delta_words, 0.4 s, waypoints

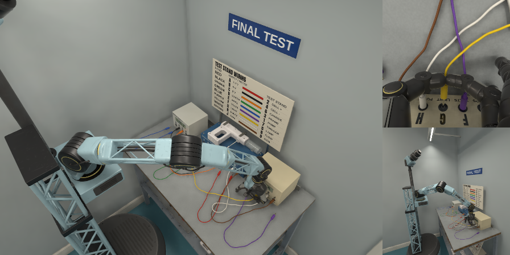R 294 1296 774, 2 100 2, -65 0 76, 0, tips 0 -12 158, 30 94 176, 0 7 161, -30 95 176. Camera 1326, -3 69 72, 100 4 0

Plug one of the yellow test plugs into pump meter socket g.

R right 2 away 1 ccw 1t500507496i500500500m500489493r500499500
